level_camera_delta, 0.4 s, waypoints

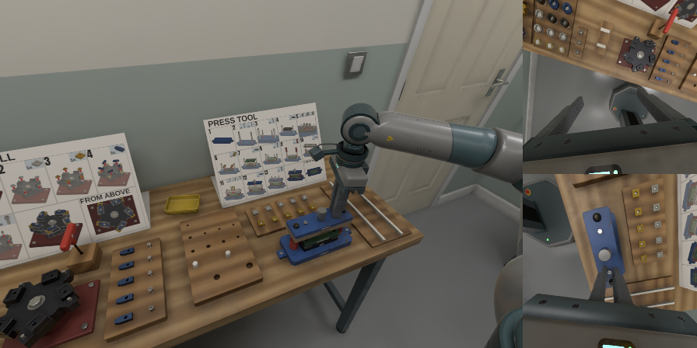R 203 481 463, -1 100 0, -2 0 100, 14. L -502 294 65, 0 100 0, 68 0 74, 128. Base. Camera 1419, 0 61 80, 100 0 0

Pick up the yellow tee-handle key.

R501496500500499500510 L500500500500500499500 B500500500
